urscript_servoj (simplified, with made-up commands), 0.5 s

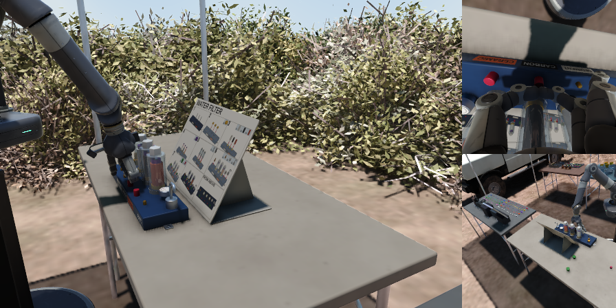R joints 10 38 33 122 -34 23 -112, 499 200 65, 6 20 -98, -85 52 5, 0, tips 0 -10 154, 30 107 171, 0 6 157, -30 111 168. Torso joints 853. Base. Camera 1300 -677 518, -42 85 -31, 90 43 -2
servoj([0.1768, 0.6553, 0.5800, 2.1322, -0.5898, 0.4074, -1.9597])
rq_move(255)
set_thumb([0.000, -0.010, 0.154])
set_index([0.030, 0.107, 0.171])
set_middle([0.000, 0.006, 0.157])
set_ring([-0.030, 0.111, 0.168])
set_torso([0.853])
set_base([0.000, 0.000, 0.0000])

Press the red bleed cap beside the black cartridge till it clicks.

servoj([0.1787, 0.6537, 0.5823, 2.1325, -0.5885, 0.4069, -1.9597])
set_thumb([0.000, 0.003, 0.148])
set_index([0.030, 0.117, 0.163])
set_middle([0.000, -0.017, 0.142])
set_ring([-0.030, 0.117, 0.163])
